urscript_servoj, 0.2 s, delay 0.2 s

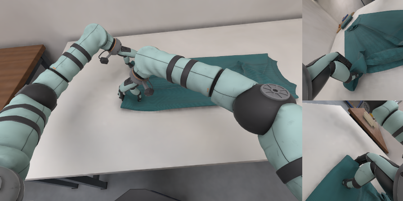R joints 98 0 -75 50 120 -67 -20, 473 229 815, 1 -8 -100, -19 98 -8, 40, tips 13 13 104, 18 66 105, 4 65 105. L joints 58 51 -26 67 114 -82 -26, 641 280 823, 5 -8 -100, -51 86 -9, 2, tips 12 -33 103, 14 -48 105, 4 -47 104. Torso joints 166. Base. Head 18 42. Camera 190 28 1269, 53 23 -81, 30 -95 -7
servoj([1.7167, -0.0067, -1.3121, 0.8683, 2.0857, -1.1633, -0.3415]) # right
rq_move(129) # right
set_thumb([0.013, 0.013, 0.104]) # right
set_index([0.018, 0.066, 0.105]) # right
set_middle([0.004, 0.065, 0.105]) # right
servoj([1.0156, 0.8968, -0.4474, 1.1697, 1.9853, -1.4340, -0.4508]) # left
rq_move(248) # left
set_thumb([0.012, -0.033, 0.103]) # left
set_index([0.014, -0.048, 0.105]) # left
set_middle([0.004, -0.047, 0.104]) # left
set_torso([0.166])
set_base([0.000, 0.000, 0.0000])
set_head([0.3149, 0.7331])

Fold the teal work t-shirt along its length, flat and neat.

servoj([1.6923, -0.0070, -1.3005, 0.8592, 2.0808, -1.1448, -0.3757]) # right
set_middle([0.004, 0.066, 0.105]) # right
servoj([1.0172, 0.8949, -0.4475, 1.1638, 1.9858, -1.4348, -0.4538]) # left
rq_move(255) # left
set_thumb([0.016, -0.058, 0.090]) # left
set_index([0.017, -0.030, 0.097]) # left
set_middle([0.004, -0.039, 0.100]) # left
set_base([0.000, 0.000, -0.0004])
